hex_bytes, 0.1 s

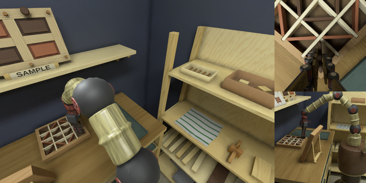R -386 705 533, -8 100 0, 7 1 100, 7. Base. Camera 774, 0 59 81, 100 0 0

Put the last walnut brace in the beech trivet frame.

80A80881C7FA7BA7FFFF7800800800
